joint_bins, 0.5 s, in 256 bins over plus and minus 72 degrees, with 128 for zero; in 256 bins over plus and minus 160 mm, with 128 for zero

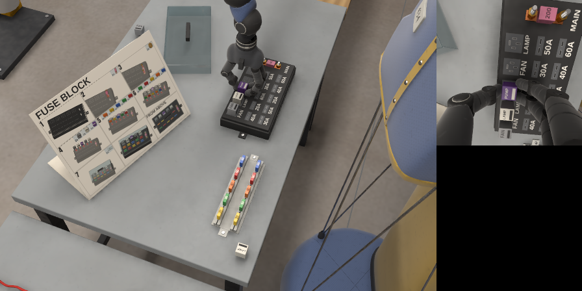R joints 83 58 -123 124 -58 -24 -17, 491 -341 67, 1 0 -100, -97 23 -1, 22, tips 0 -23 176, 15 22 177, -15 21 177. Torso joints 942. Base. Camera 462 738 1251, 6 -58 -81, -99 -10 0

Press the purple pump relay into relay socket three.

129 129 129 129 127 128 129 33 128 111 134 128 141 133 128 142 133 129 128 128 128
